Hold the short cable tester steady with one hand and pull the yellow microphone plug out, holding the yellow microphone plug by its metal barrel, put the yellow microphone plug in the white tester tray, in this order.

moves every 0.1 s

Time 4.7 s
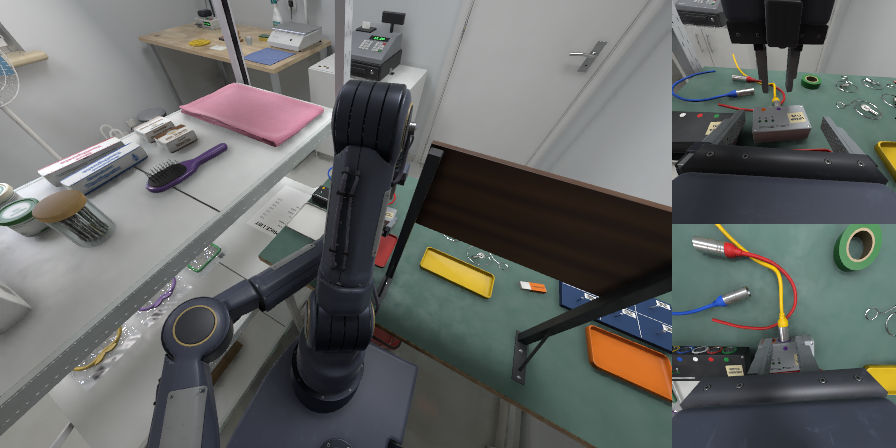C551 R540639391506600504591496458032e512540325 L533639374553535577583500444110e444605277

R501518500500499500500 L506511505500494500500
R501516500 L505510506501496500500e510520502
R501516499 L504511505500498500500
R501515499 L503511506
R501514499 L504511505
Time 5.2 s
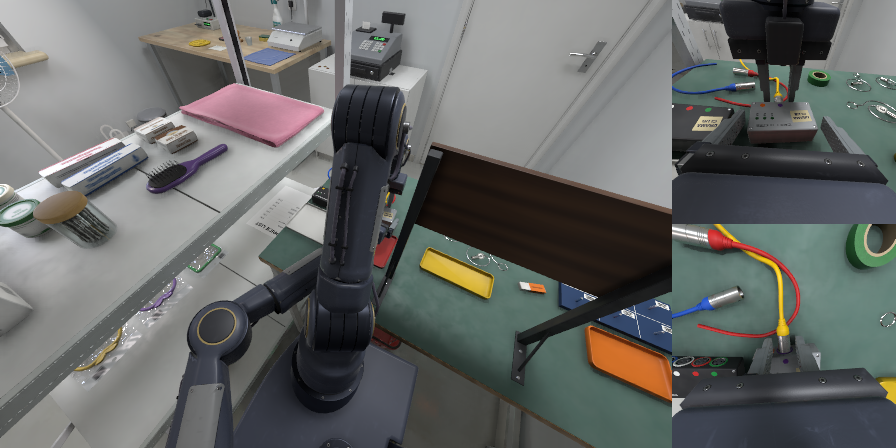C551 R541649391506600504591496459032e512543330 L535646378549536580585500448110e449613278

R501512500 L503510505
R500507499 L501506503
L500502500
hold
R500498499500500500468 L501499498501500500460
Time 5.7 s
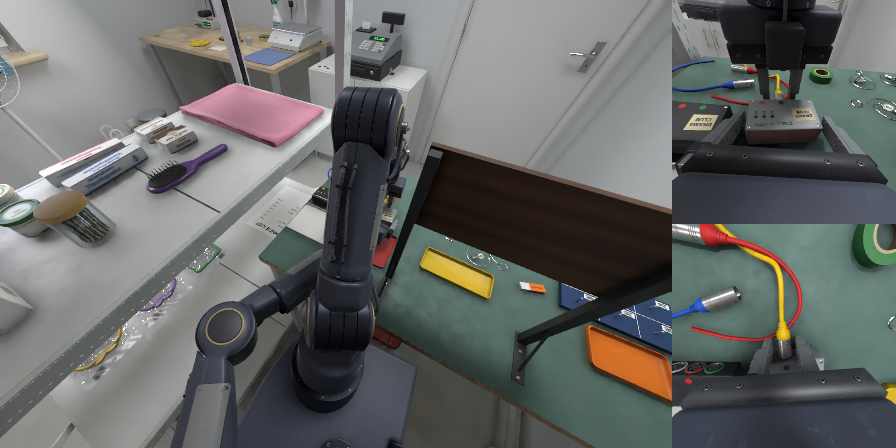C551 R541651391506600504591496459032e511544332 L536648379549536580585500448110e452615278

L500499499501500500460
R501499499 L500499499500500500460
hold
L501499498500500500490
L502499497501500500490
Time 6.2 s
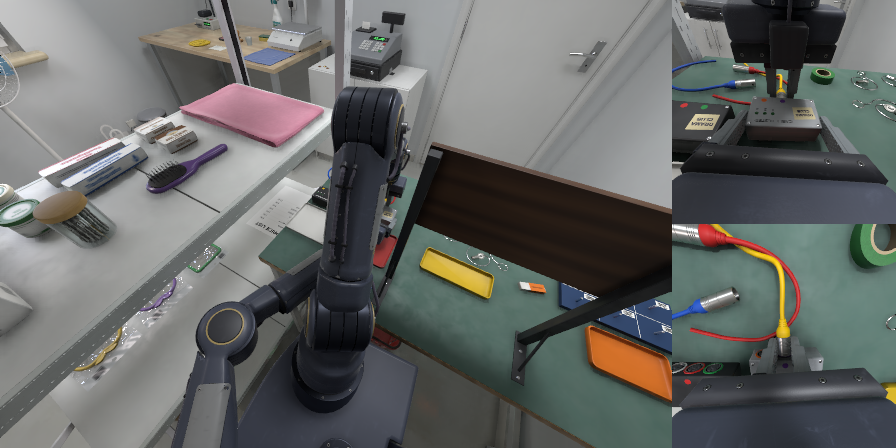C551 R541651391506600504591496459018e511545332 L536648380548536580586500449100e452615278

L502499497501501500490
hold
hold
L502499498500501500500
hold
hold
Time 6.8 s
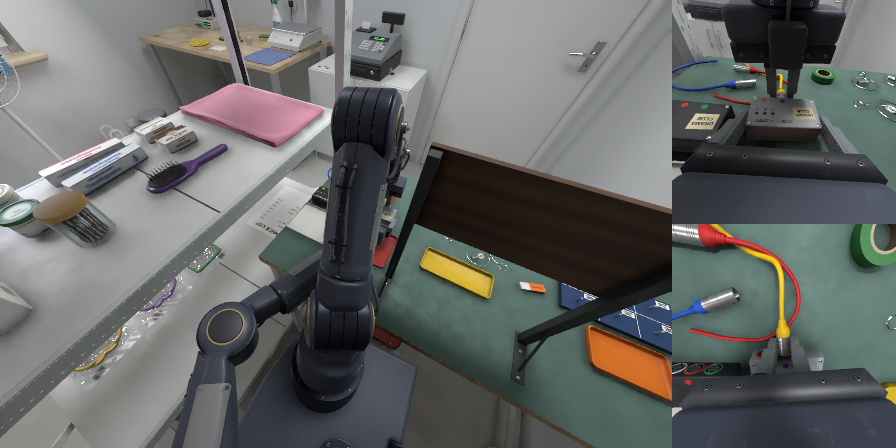C551 R541651391506600504591496459018e511545332 L536648380547536581586500449100e452615278

R501499500501503500500 L501499497
R503498502502506500500 L500499497500501500500
R504497504503505499500 L500500496
R504497506503502499500 L500500495499500501500
R505497508504500498500
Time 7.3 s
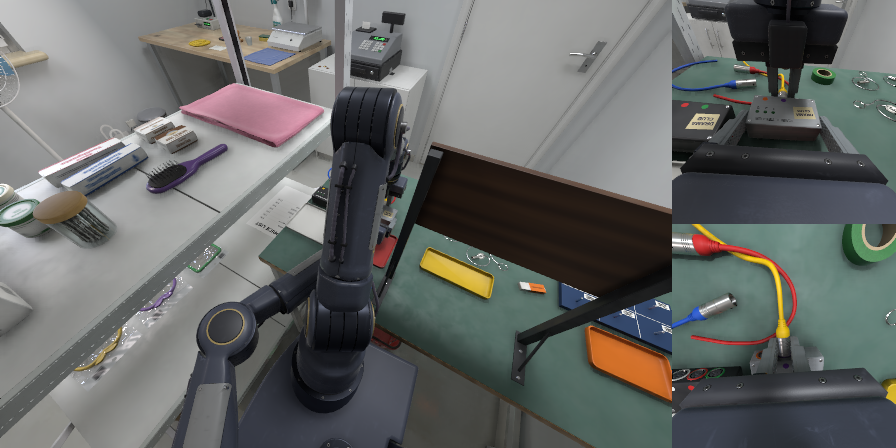C551 R542651392507600504588496453018e511545332 L536648380547536581586500450100e452615278

R506496510505500498500
R506495511505500498500
R506495512506500498500 L500500495
R504495509505500499500 L500500496499502500500
R503495505503500499500 L501499499501501499500
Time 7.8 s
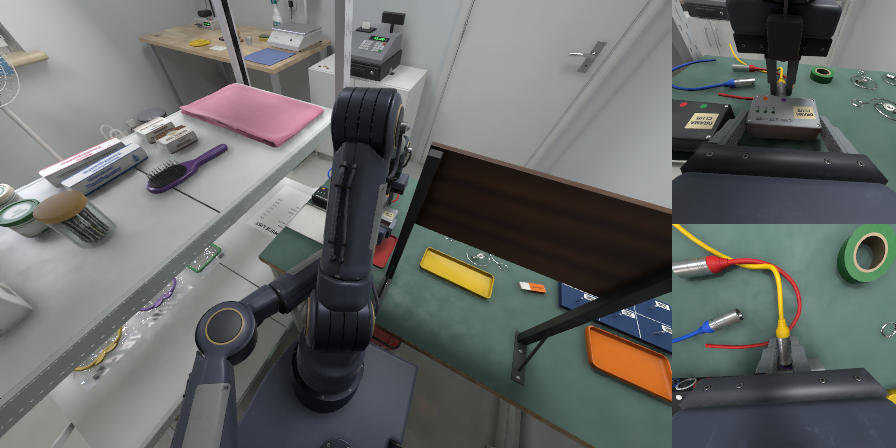C551 R544650397510599511588497453018e511545333 L536648379548536580586500449099e452615279

hold
L500499500
L500499500500500500500
hold
L500499499
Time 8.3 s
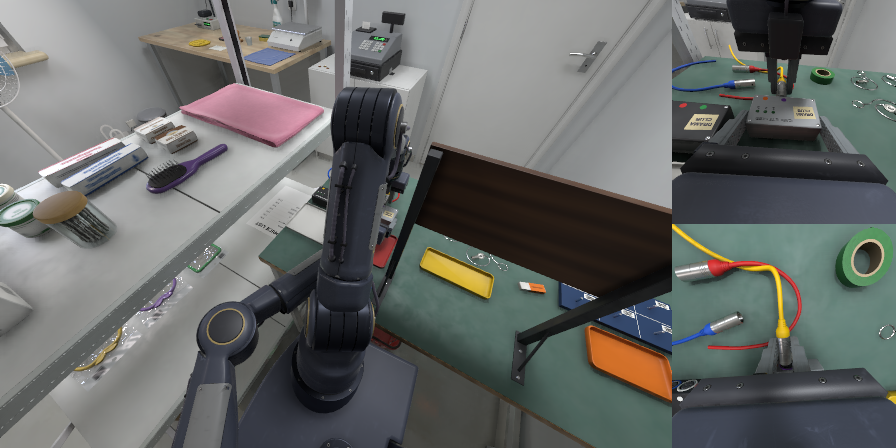C551 R545649397510599512588497453018e511545333 L536648379548536580586500449099e452615278

L500499499500500500510
hold
hold
hold
R500498499 L500498498
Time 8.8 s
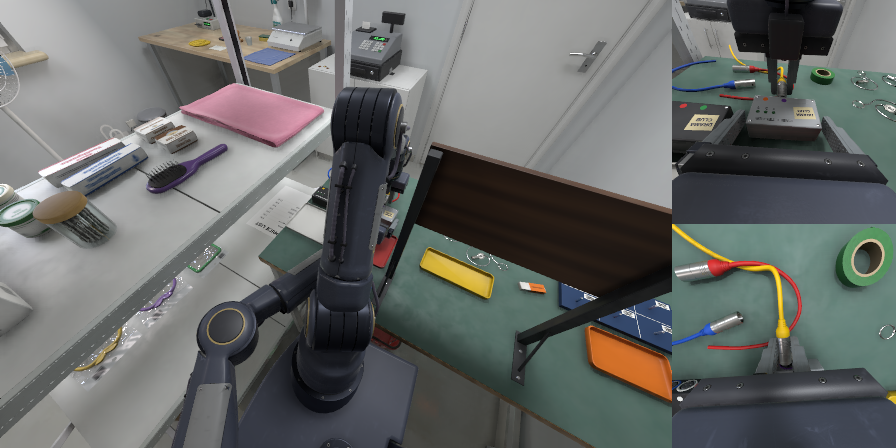C551 R544649397510599512588496453018e511545333 L536648380548536580586500449109e452615278

R502492499501504499500 L498493495
R503484499502509499500 L495487492
R503477499502513499500 L492482489
R502475500502516498500 L491480488
R494478502502517498500 L492481489500501499500
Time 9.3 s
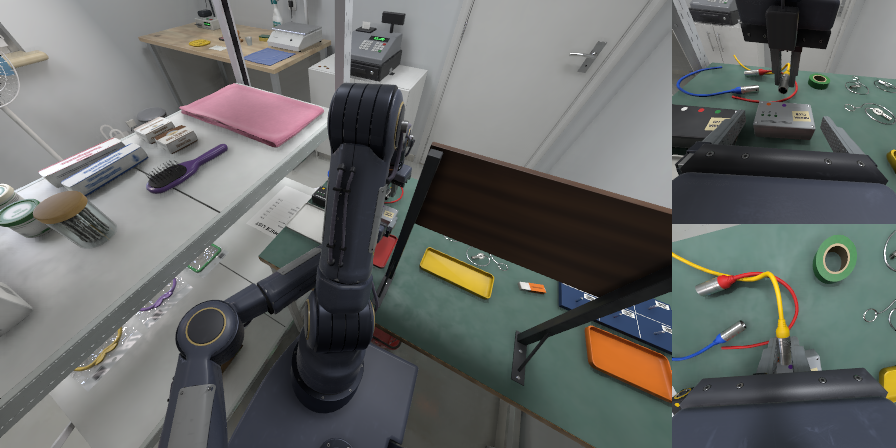C551 R545640397515598512577496436018e510542329 L533640375548536580586500449109e446611278

R484482504501518499500 L493484490500502498500
R471489507501519500500 L494489492500502496500
R461495509501519500500e492504504 L495492494499503496500
R455499509500519500500 L495495495499503495500
R454499507500518500500 L496494494499503495500
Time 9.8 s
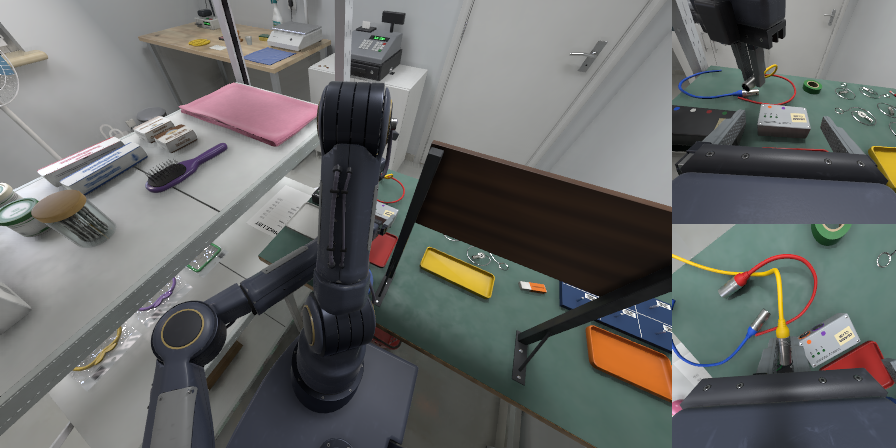C551 R528636402519598507551496414018e506541328 L530635372554533578583493445109e439608276

R453498500500514500500 L498495492499503495500
R454496490500510500500 L499493491500504495500
R458493479500504500500 L500493489500504495500
R463491470500498500500 L500492487499503496500
R468490464500494501500 L502492487499503496500
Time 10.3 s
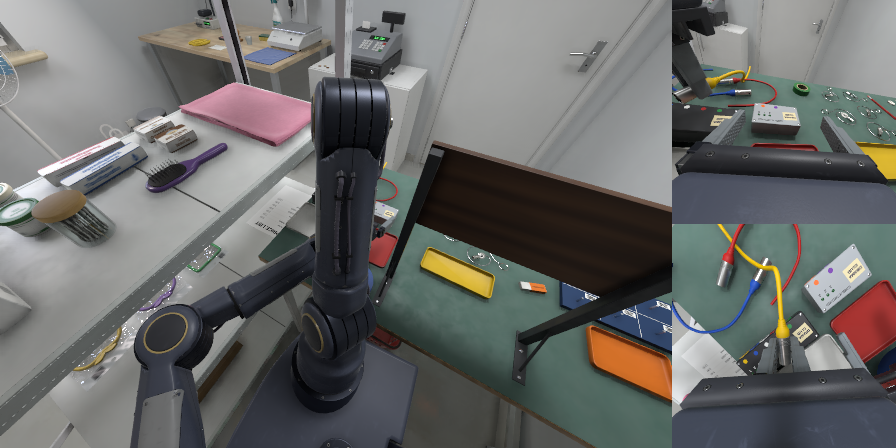C551 R506633393520598505543496410018e504539323 L529632368561529574579485440109e434608275

R471489462500492501500 L502491487499503496500
R472490461500492500500 L502492487500503496500
R472493461500492499500 L501492487500502496500
R473503463500492499500 L502493487499502497500
R475515467501493499500 L502492487499502497500
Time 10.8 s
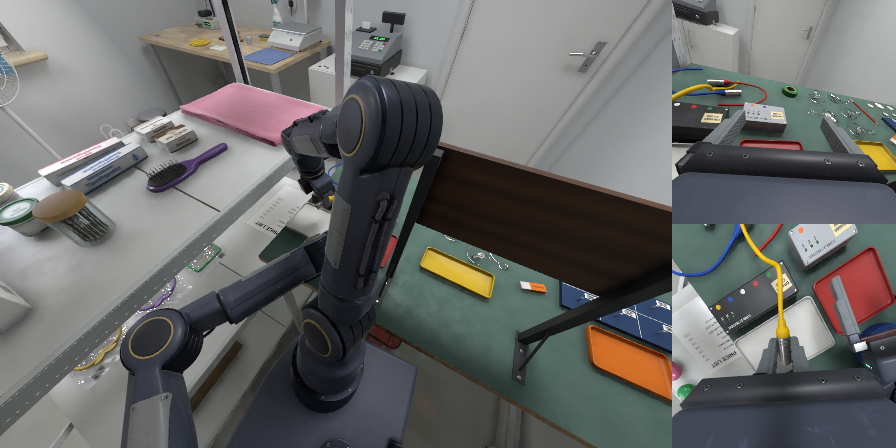C551 R491632374519598509556496417018e514535311 L530628362566526570575479437109e429609274

R483528477501496498500 L501493490
R490535487501498498500 L501496493
R495533494501500498500 L501497495
R498523496 L501498496
R500517497501500500500
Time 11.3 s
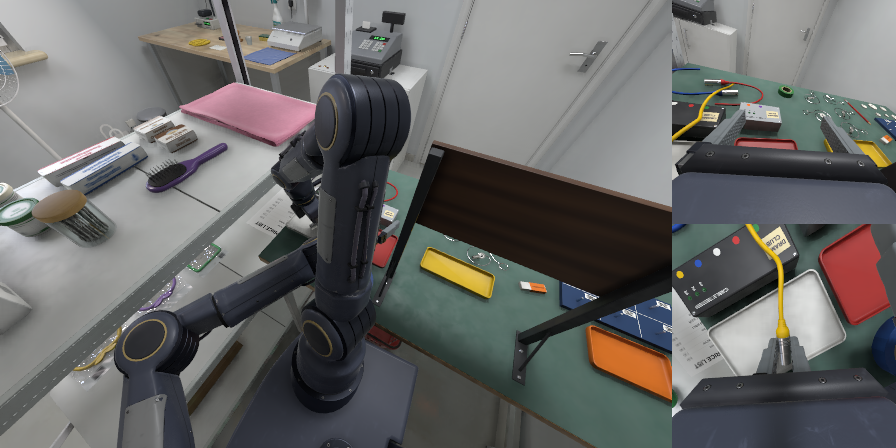C551 R486648369523597511558496419018e507536317 L530626359567525570574478437109e427609273

R501512498
hold
R500501499
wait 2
R500499499500500500522
hold
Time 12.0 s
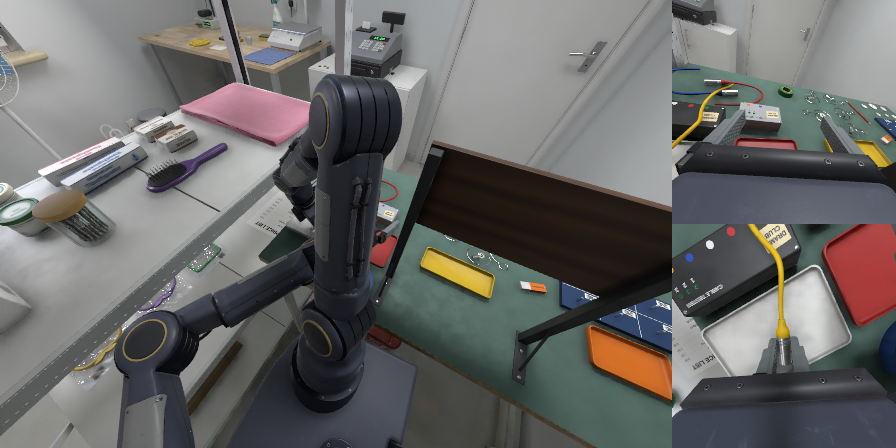C551 R486650369522597512558496419018e505536319 L530626359567525570574478437109e427609273

hold
hold
hold
hold
R501497499
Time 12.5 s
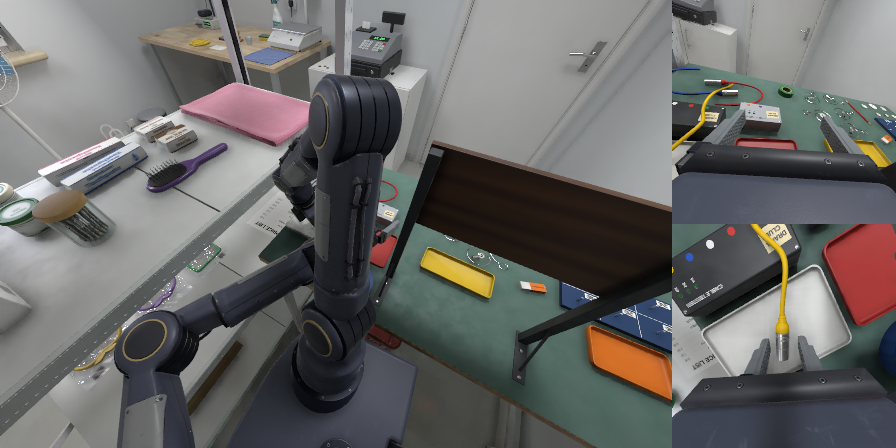C551 R486650369522597511558496419040e505536319 L530626359567525570574478437109e427609273

R501487499
R502476500
R506468509502499499500 L500499499500501500500
R513465520504497497473 L500500499500502499500
R521470532506496495500 L500500500500503498500
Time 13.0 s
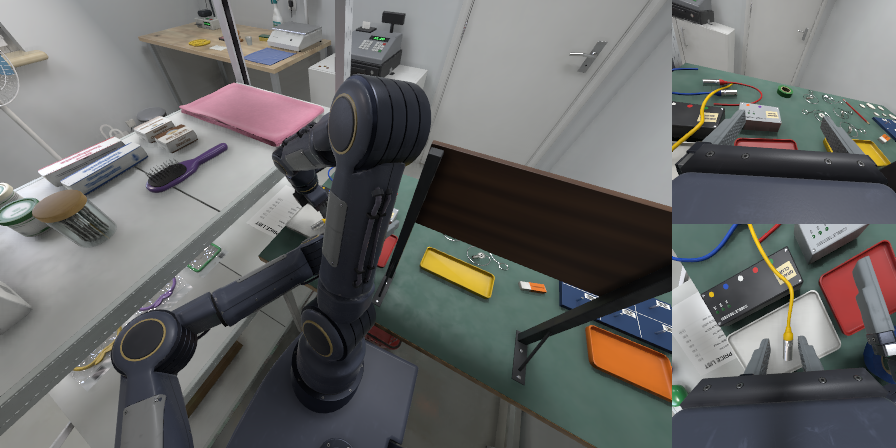C551 R490636375524596516560498420040e512535313 L530626359568525569573477435109e427608273

R527479539507495494500 L500501500499503498500
R530485543507493493500 L501501500499504499500
R531490544508492493500 L500502500500504498500
R530495545509492493500 L500502500500504498500
R529499545509491493500 L499501500499504498500e521457496
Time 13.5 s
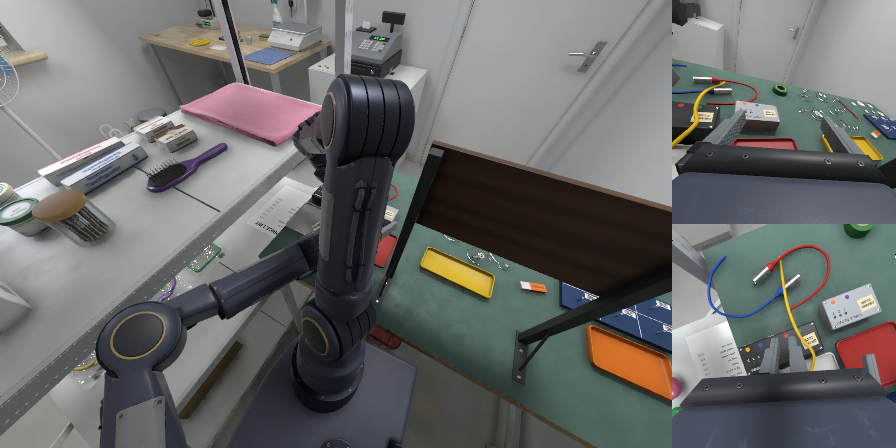C551 R506631399533589532570500428013e509536317 L530628360574523563567474431109e430596272

R529505546509490493500 L498498501500504498500
R526511546509489493500 L498499501499504498500e519477498
R519515542508489493500 L499501501499504498500
R515517539508489494500 L500500500500504498500
R509514529506491496500 L500502499500503499500
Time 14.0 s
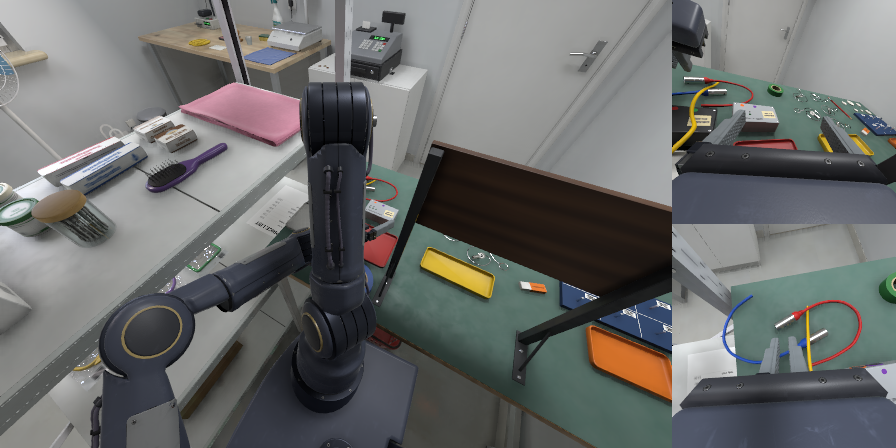C551 R517638421535580550582500443013e500542329 L529628361579520557561471426109e438584271

R505511519505494497500
R503506509 L500499498500501500500
hold
L500499499
hold
R500500499
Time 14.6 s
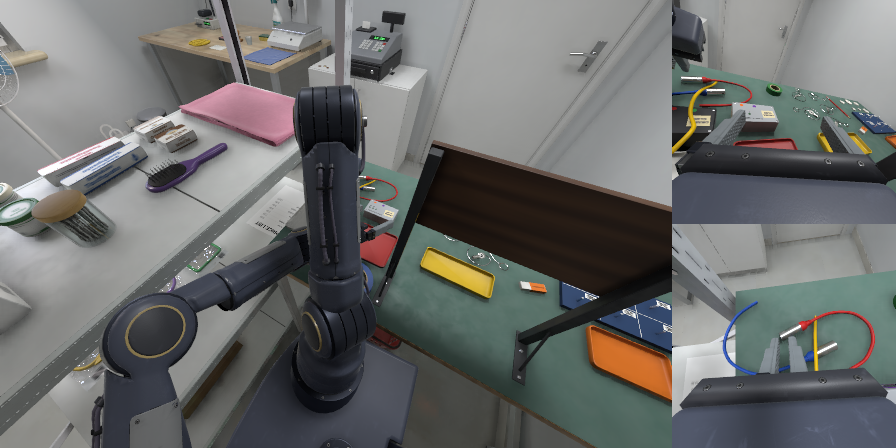C551 R518640425535577553584500446013e497545333 L529628361580520556560470426109e439584271

R500508499
R500517499
R500523499
R501521499
R504515502
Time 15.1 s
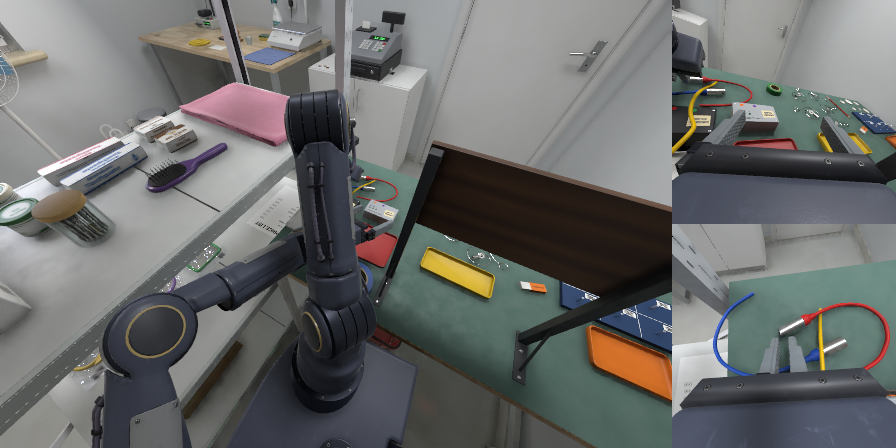C551 R518649426535577553584500446013e493549338 L529628361580520556560470426109e439584271

R506509507
R508503511
R509500512
R509499511
R508499510
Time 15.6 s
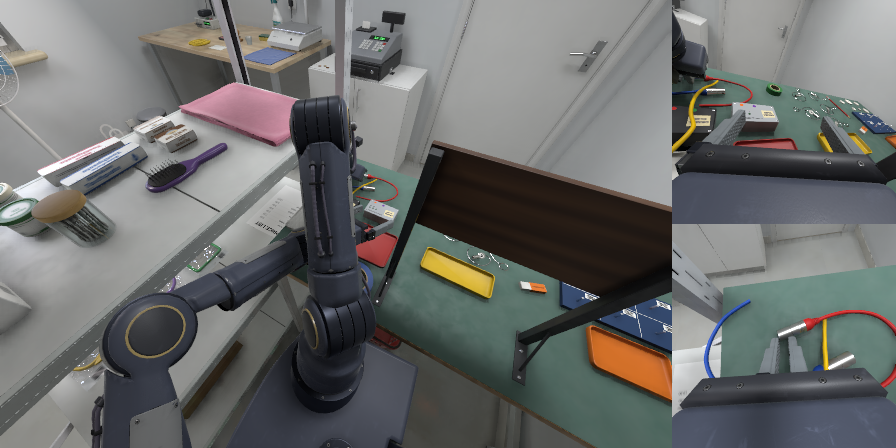C551 R521652431534577553584500446013e495552343 L529628361580520556560470426109e439584271

R506498506
R502497501
R498489495
R494480491e508487487
R493472488
